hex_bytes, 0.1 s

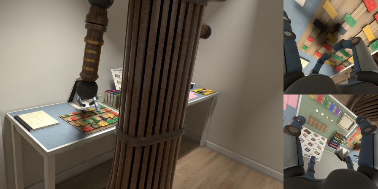R 76 224 1825, 0 100 0, -83 0 -56, 195, tips 0 -110 179, 109 0 179, 0 109 179, -109 0 179. L -328 580 1467, -1 100 0, 72 1 69, 29, tips 0 24 163, 145 0 159, 0 -25 163, -145 0 159. Base. Camera 1470, 3 29 96, 99 -11 0

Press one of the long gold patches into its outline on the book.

80080080080080080000080080080080080080080080080080080080072D90C83F7FB7F9822D97800800800800800800800800800800800800800800800
